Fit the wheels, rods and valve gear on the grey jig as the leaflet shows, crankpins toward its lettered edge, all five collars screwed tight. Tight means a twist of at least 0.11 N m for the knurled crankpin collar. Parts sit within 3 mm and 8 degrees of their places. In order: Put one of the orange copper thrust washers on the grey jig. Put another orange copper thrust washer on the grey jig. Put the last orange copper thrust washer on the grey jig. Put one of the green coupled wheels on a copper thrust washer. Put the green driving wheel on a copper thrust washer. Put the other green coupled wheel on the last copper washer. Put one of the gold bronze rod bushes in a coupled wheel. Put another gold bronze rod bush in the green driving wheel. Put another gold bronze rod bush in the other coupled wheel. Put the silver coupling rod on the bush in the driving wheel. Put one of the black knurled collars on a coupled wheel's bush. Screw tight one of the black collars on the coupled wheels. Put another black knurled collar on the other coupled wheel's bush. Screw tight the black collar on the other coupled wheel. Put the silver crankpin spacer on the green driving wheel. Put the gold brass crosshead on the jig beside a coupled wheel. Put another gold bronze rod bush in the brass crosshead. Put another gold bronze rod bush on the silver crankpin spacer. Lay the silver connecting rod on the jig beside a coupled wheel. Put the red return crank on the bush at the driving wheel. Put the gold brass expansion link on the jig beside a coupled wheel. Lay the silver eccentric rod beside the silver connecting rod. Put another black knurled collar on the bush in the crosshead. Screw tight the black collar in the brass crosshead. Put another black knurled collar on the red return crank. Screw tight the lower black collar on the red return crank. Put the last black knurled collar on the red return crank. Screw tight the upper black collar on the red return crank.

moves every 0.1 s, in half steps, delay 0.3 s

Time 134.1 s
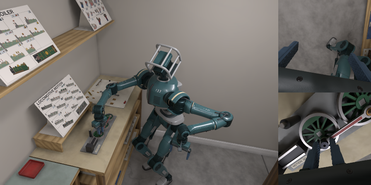C532 R433762524500600500554500584023e449712597 L574769479500600500416500554110e646706500

R500500500500390500500
R500500500500392500500
R500500500500390500500
R500500500500396500489
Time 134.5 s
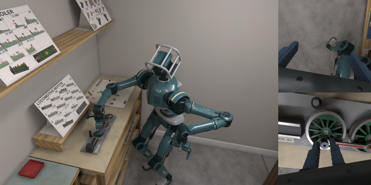C532 R433762524500600499470501595023e449711597 L574769479500600500416500554110e646706500

R500500500500430500500
R500500500500468500500
hold
hold
